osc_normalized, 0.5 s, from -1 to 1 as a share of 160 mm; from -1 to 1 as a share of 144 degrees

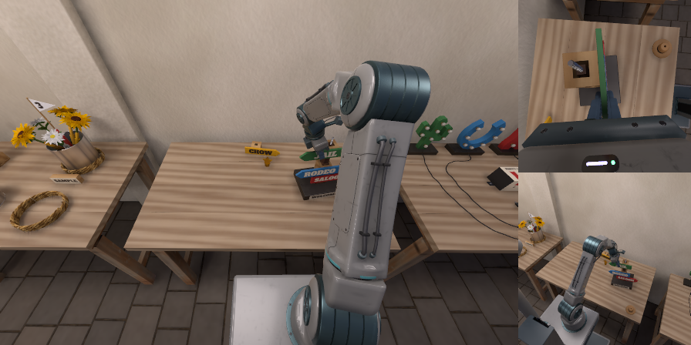R 600 -102 238, 8 -38 -92, -99 -17 -1, 8. Base. Camera 2 150 804, 66 0 -75, -1 -100 0

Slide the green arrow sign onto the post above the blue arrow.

[-0.001, 0.000, -0.053, 0.000, 0.000, 0.000, 1.00, 0.000, 0.000, 0.000]
